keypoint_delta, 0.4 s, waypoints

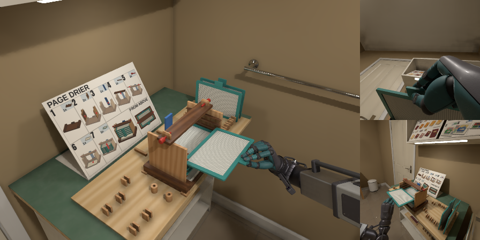R 216 561 592, -98 -3 -22, 3 -100 -1, 0, tips 15 38 122, 23 54 121, 6 53 123, -7 28 64, -16 31 56. Base. Camera 695, 1 57 82, 100 -2 0

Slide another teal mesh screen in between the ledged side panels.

R465501529501494497501503497t501524488i499492497m499490495r500500499l501500500 B500500500
